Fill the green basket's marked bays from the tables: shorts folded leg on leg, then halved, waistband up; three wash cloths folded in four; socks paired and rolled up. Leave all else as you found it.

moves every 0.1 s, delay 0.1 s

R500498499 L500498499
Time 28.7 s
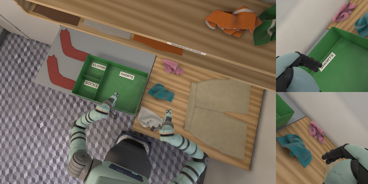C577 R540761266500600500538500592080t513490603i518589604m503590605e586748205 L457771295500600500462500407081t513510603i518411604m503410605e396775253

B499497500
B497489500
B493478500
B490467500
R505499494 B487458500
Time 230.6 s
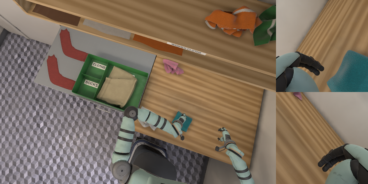C577 R636786239500600500525500597044t513511604i518567605m504568605e652750145 L571795263500600500431500427066t513500604i517421605m504421605e485737271

R485499500499488499500t501515498i500491499m500495499 L492496501500505500500t500495500m500505500
R485500501499487499500t500503500i500498500m500498500 L491496501500505500500t500495500i500505500m500505500
R484501502498486500500t500497500i500501500 L490497501500505500500t500495500i500505500m500505500
R482502503498486500500 L489497502500505500500i500502500m500501500
R480502503499485500500 L488497502499506500500t501486499i500508500m500504500
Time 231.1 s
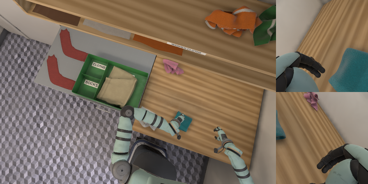C577 R629787239501600497502503600032t513518604i518562605m504564605e652752148 L567794264500600501424500435053t513493604i517428605m504428605e479736272

R479501503499485500500t500499500 L487497502499506500500t500497500i500502500m500501500
R478502504499485500500 L486496501500506500500t500502500i501500500
R476503505499484500500 L485497502500506500500
R475503506498484499500 L485497502500506500500
R475503507498484499500 L484497502500506500500i500499500
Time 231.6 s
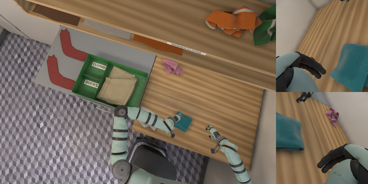C577 R618789242502600496473505596036t513515604i518564605m504564605e651757155 L561793265500600500417500444046t513490604i518431605m504430605e470736273

R474503507499484500500 L483498502500507500500
R473503507499485500500 L483498502500507500500
R473504508498485499500 L483498502500506500500
R473504508498484499500e489512528 L482498502499506500500
R472504509498485498500 L481499502499508500500
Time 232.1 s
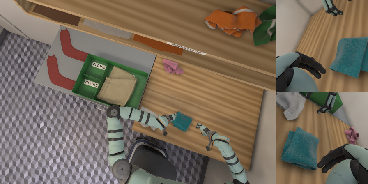C577 R604792246505600493445509583036t513515604i518564605m504564605e648762168 L552793267500600500411500455048t513491604i518430605m504430605e459736272

R471504510498486498500 L481499502500509500500
R470504510497486497500 L481498502500509500500
R470505510497486497500 L480499502500508500500
R470506510498487497500 L479499502500507500500
R470506510498487498500 L480498502500507501500
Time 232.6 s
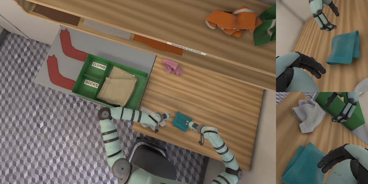C577 R588796252512599490425516564036t513515604i518564605m504564605e640765184 L541793269500600500405500469048t513491604i518430605m504430605e446735269

R471505510498488498500 L481498501500507501500e484493493
R474504509499490498500 L483499501500507500500
R485502505500494499500 L490499500
hold
R500498499 L500498499
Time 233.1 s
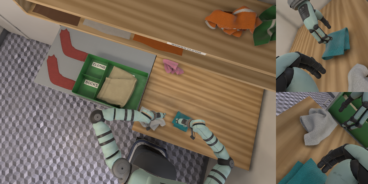C577 R574799258518598490414521547036t513515604i518564605m504564605e631766197 L532793270500600500402500481048t513491604i518430605m504430605e437733265

hold
hold
hold
hold
R501499499 L501499498
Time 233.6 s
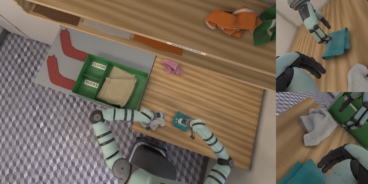C577 R574799258518598490414521547036t513515604i518564605m504564605e631766197 L532792270500600500402500481048t513491604i518430605m504430605e437732265

R502499498
hold
R500498499
hold
hold
R491506504499501498500
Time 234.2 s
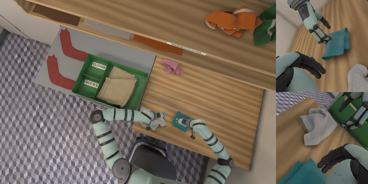C577 R575799258518598490414521547036t513515604i518564605m504564605e631766197 L532793270500600500402500481048t513491604i518430605m504430605e438733265

R482514510497503495500e480507518
R479517511497504494500
R481517510497504495500
R487516507497504495500
R493516503498503495500
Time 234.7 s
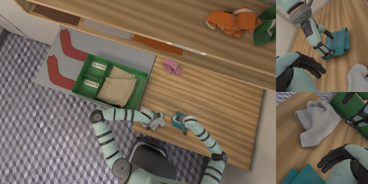C577 R567807262525595484419530550036t513515604i518564605m504564605e622768204 L532793270500600500402500481048t513491604i518430605m504430605e438733265

R497514500
R500512498
R503511497500501500500
R503509497
R502504498
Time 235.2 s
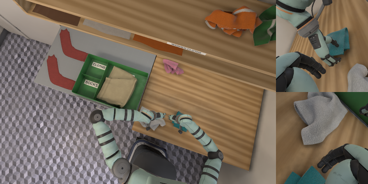C577 R565814263529594481422534552036t513515604i518564605m504564605e619771206 L532793270500600500402500481048t513491604i518430605m504430605e438733265

hold
hold
Rt500503500i500498500m500497500
Rt500505500i500496500m500495500
Rm500495500
Rt500504500i500496500m500495500
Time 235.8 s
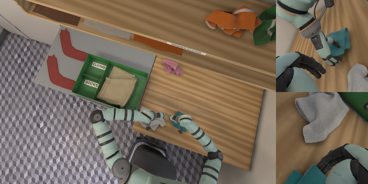C577 R566816263528594481422535552030t513518604i518561605m504560605e619772205 L532793270500600500402500481048t513491604i518430605m504430605e437733265

Rt500504500i500496500m500495500
Rm500495500
Rt500504500i500496500m500494500
Rt500504500i500496500m500494500
Rt500504500i500496500m500494499
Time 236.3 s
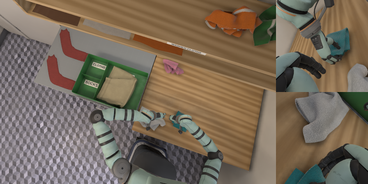C577 R566816263528594480422535552021t513521604i517556605m504554606e619772205 L532793270500600500402500481048t513491604i518430605m504430605e438733265

Rt500505500i500496500m500494499
Rt500505500i500496501m500494500
Rt500506500i500496500
Rt500506500i500495500m500494500
Rt499507500i500494500m500493499
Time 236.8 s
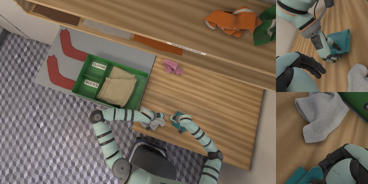C577 R566816263528594480422535552009t513526605i517550605m504547607e619772205 L532793270500600500402500481048t513491604i518430605m504430605e438733265

Rt499508499i500495500m500492499
Rt499508499i500494499m500494499
Rt500506499i500494499
Rt500504499i500494499m500496498
Ri500494498
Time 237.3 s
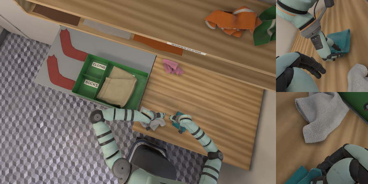C577 R566816263528594480422535552002t513529606i518544606m503542607e619772205 L532793270500600500402500481048t513491604i518430605m504430605e438733265

Rt501518495i499491497m501492496
Rt503530488i498485493m501488494
Rt504537481i497479489m502486491
hold
hold
hold
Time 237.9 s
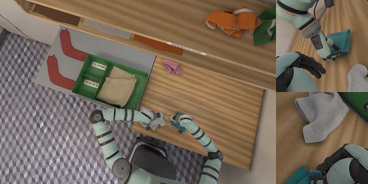C577 R566816263528594481422535552000t513531606i518543606m503541607e619772205 L532793270500600500402500481048t513491604i518430605m504430605e438733265

hold
Rm503487492
hold
R502492498502501502500
R506482497504503505500
R509477495505504507500
R512476494506505508500
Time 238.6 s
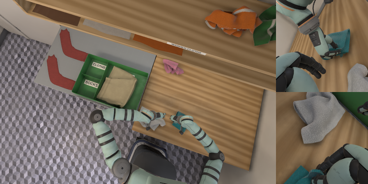C577 R567813263525595483422530555000t513532605i518544606m502541606e622772203 L532793270500600500402500481048t513491604i518430605m504430605e438733265

R514478494506506508500
R516481494506508507500
R519483493505509506500
R521484492504509505500
R522486491504509504500
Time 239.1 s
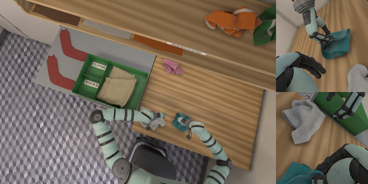C577 R575802260510599492427513568000t513532605i518544606m502541606e632771193 L532793270500600500402500481048t513491604i518430605m504430605e437733265

R523488491505510504500e514502476
R524490491504509504500e512504475
R524493491503508504500
R516496494502505502500
R506498497
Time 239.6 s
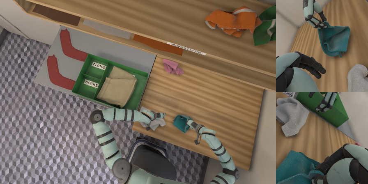C577 R587796256501600499440501580000t513533605i518544606m502541606e640771179 L532793270500600500402500481048t513491604i518430605m504430605e438732265

hold
hold
hold
hold
L511499495501496498500t500496500i500504500m500504500
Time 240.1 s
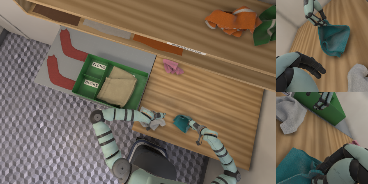C577 R589796255500600499441501581000t513533605i518544606m502541606e641771178 L532793270500600500402500481048t513491604i518430605m504430605e438733265

L522501491502492496500t500495500i500505500m500505500
L526503489502490494500t500495500i500505500m500505500
L527504488503489494500t500498500i500502500m500501500
L526506488503489493500t500488498i499508499m500504499
L526507489503488493500t500498500i500502500m500501500
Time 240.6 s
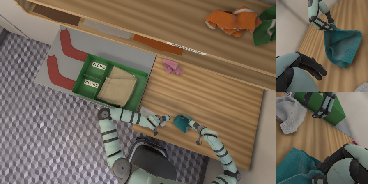C577 R589796255500600499441501581000t513533605i518544606m502541606e641771178 L545795265508600504407509465038t513486604i518436605m504435605e446738269

L525509489503488493500t501490498i500508498m500505499
L525510489503488492500t500504501i500498501m500500501
L524513489504489493500i500497501
L523517489504490494500
L522520489504490494500i500498500
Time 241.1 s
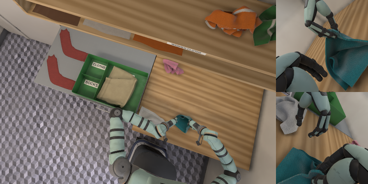C577 R589796255500600499441501581000t513533605i518544606m502541606e641771178 L560802260519597513419523447033t513483604i518438606m504437606e462754271

L519521490504491494500e525533491
L512520493504493495500e517527491
L506518496503494496500e510522491
L503515498502496498500
L501513500
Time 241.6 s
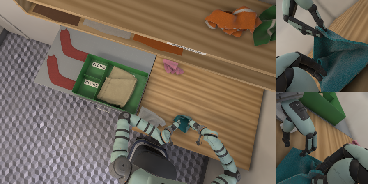C577 R589796255500600500441501581000t513533605i518544606m502541606e641771178 L568813257525594522430534437035t513484605i518437606m504437606e473771266

L499510501
L499508500
hold
L500500499
hold
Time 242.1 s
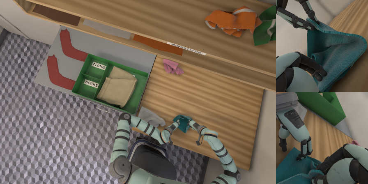C577 R589796255500600499441501581000t513533605i518544606m502541606e641771178 L568818257525594523430534437035t513484605i518437606m504437606e473775264

hold
Lt500496500i500504500m500504500
Lt500494500i500506500m500506500
Lt500494500i500506500m500506500
Lt500495500i500507500m500506500
Lt500495500i500507500m499506500
Lt500496500i500507500m499506500
